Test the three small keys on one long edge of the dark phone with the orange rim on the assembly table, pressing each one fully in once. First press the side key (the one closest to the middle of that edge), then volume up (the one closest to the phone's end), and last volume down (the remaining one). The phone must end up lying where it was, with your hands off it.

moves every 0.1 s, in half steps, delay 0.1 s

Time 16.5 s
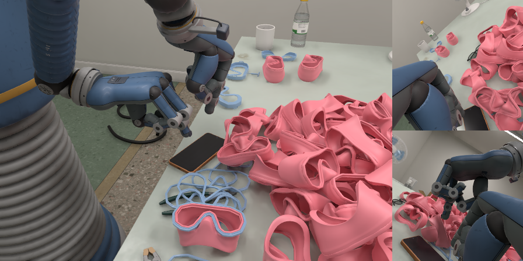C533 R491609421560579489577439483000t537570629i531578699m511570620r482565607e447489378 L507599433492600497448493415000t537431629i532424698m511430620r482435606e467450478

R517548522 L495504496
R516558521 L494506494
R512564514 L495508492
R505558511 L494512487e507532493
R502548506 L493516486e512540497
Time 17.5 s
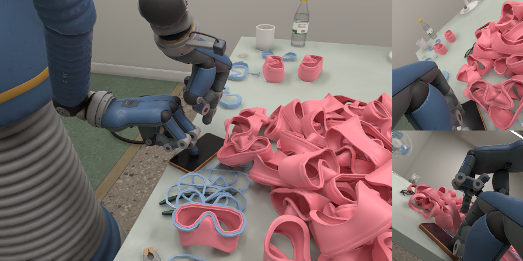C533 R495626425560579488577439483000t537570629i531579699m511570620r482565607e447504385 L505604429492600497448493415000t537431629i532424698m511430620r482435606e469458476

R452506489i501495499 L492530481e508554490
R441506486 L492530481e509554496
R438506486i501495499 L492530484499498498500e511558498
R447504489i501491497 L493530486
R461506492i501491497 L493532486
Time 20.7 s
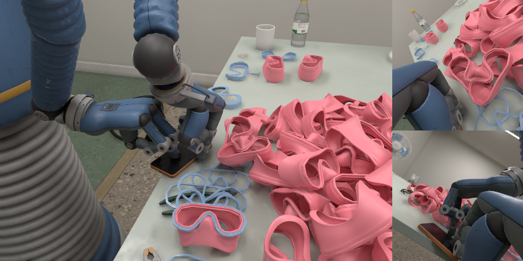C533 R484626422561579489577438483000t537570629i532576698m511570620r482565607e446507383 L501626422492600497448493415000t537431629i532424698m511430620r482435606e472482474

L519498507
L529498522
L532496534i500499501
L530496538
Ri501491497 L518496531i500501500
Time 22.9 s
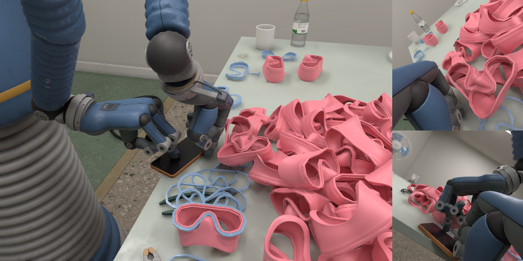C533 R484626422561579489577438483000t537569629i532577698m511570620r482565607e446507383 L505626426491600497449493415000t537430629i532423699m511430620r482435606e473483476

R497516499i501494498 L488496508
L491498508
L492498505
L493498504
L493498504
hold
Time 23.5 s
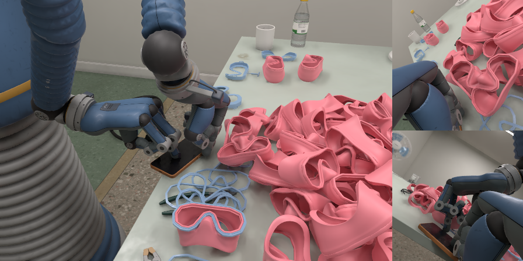C533 R484626422561579489577438483000t537570629i532577698m511570620r482565607e446507383 L504625426492600497448493415000t537430629i532423698m511430620r482435606e473481477

hold
L500498500
L506494494
R496514498i501495498 L506480494
R497510499 L505462497
R502508499 L495442510494500499500
R507506500i500495498 L486426526487498499500
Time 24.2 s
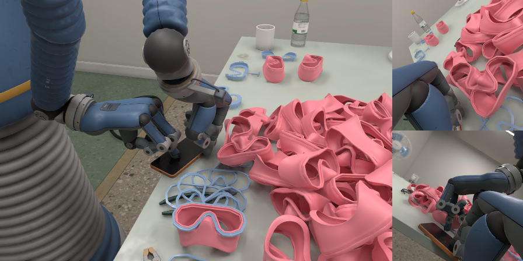C533 R484626422561579489577438483000t537570629i532577698m511570620r482565607e446507383 L505624426491600497448493415000t537430629i532423699m511430620r482435606e473481477

R517506503i500496498 L482412545477498498500
R527506509 L483402561473500499500e531382613
R535508510i500498499 L489400579469500501500e528380634
R539508513i500499499 L494402590471500503500e524390649
R541508511 L501410600471500503500
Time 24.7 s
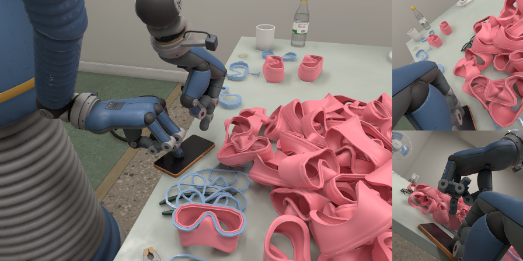C533 R488626423560579488577439483000t537568629i532575698m511570620r482565607e446505383 L503606434494598481448481417000t537430629i532423699m511430620r482435606e479455499

R538508511i499500499 L505418607471500503500
R532508508i499501500 L508430614471500503500
R522508505i499502500 L509444616472498501500
Ri499503500 L507460598478498503500
R507508500i499504501 L504474572484500501500
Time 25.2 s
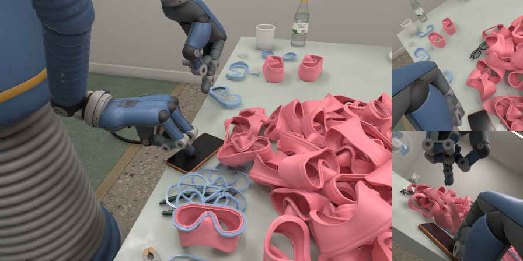C533 R495626425560579488577439483000t537569629i532575698m511570620r482565607e447503384 L505591455494592461448463423000t537430629i532423699m511430620r482435606e480440534

R502508499i499505501 L502486539
Ri498505501 L500492514498500501500
Ri498505501
Ri498506501
Ri498506501 L497498499
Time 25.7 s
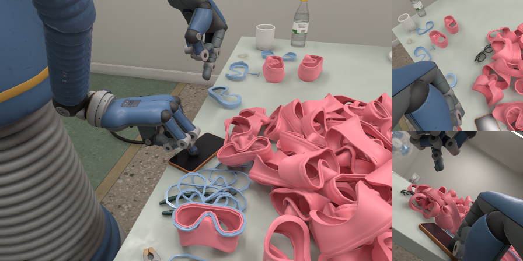C533 R495626425560579488577439483000t537569629i532577698m511570620r482565607e447504384 L506589461493589455448458425000t537430629i532423699m511430620r482435606e479439542

Ri498507501
hold
Ri498507502
L496498498
Ri498506501
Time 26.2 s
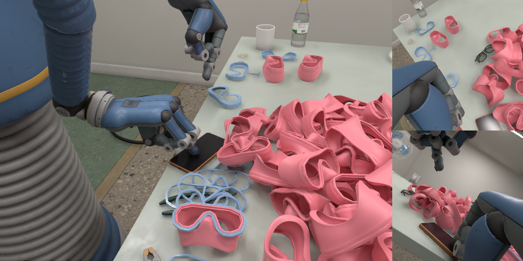C533 R495626425560579488577439483000t537570629i531580699m511570620r482565607e447504384 L506589462493589456448459425000t537430629i532423699m511430620r482435606e479439542

Ri499503500
hold
hold
R496496498i499504501
R494488499
R494474499
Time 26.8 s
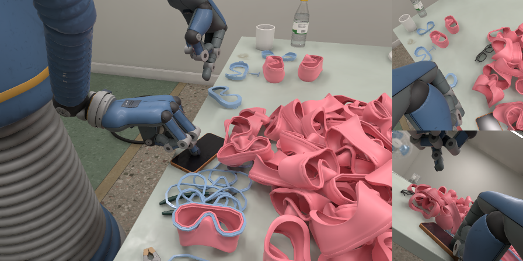C533 R495626425560579488577439483000t537570629i531580699m511570620r482565607e447504384 L505589461493589456448459425000t537430629i532423699m511430620r482435606e479439542

R496458501i499503500
R497436499i500499500
R496422498500498500500i500498500
R487408487500490500500i500498499e502412467
R474402474500480500500e498396456
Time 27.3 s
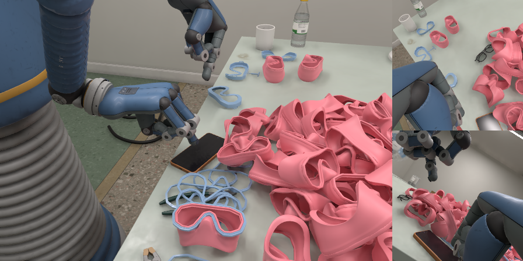C533 R495614425560580489578439484000t537570629i532578699m511570620r482565607e448493382 L505589461493589456448459425000t537430629i532423699m511430620r482435606e479439542

R458402454500472500500e491390442 L498498497
R448412436500468500500i500501500
R442424419500468500500
R440436412500468500500
R449452426502474499500i500502501
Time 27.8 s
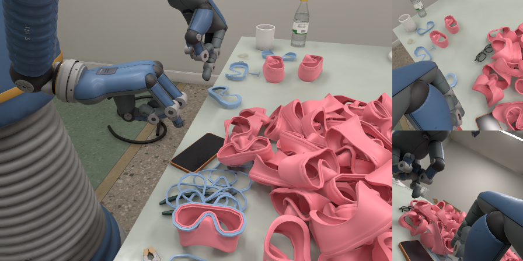C533 R487599416561580500579439499000t537569629i532576698m511570620r482565607e446475373 L505589461493589456448459425000t537430629i532423699m511430620r482435606e479439542

R461468444500482500500
R476484468i500501500
hold
R494498494500500500500
hold
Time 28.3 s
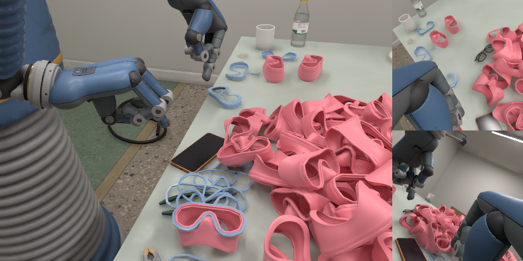C533 R481594407560579507579439507000t537569629i532576698m511570620r482565607e443466366 L505589461493589456448459425000t537430629i532423699m511430620r482435606e479439542

Ri499502501
hold
Ri500501501
hold
hold
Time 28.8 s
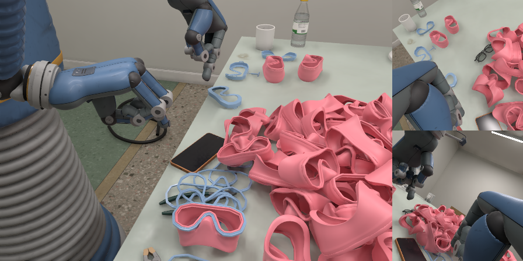C533 R481594407561579507579439507000t537570629i532577698m511570620r482565607e443466365 L505589461493590456448459425000t537430629i532423699m511430620r482435606e479439542

hold
Ri500499500
hold
Ri499500500
hold
hold
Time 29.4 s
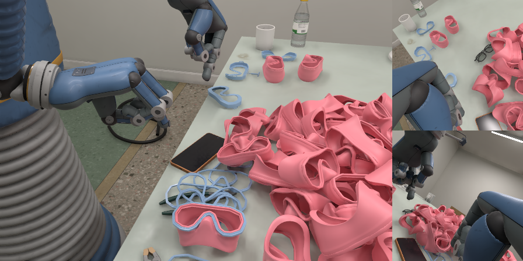C533 R481594407561579507579439507000t537570629i532577699m511570620r482565607e443466366 L505589461493590456448459425000t537430629i532423699m511430620r482435606e479439542

hold
hold
hold
hold
hold
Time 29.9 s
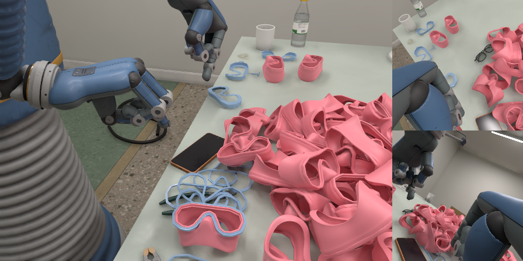C533 R481594407561579507579439507000t537570629i532577698m511570620r482565607e443466366 L505589461493590456448459425000t537430629i532423699m511430620r482435606e479439542

done
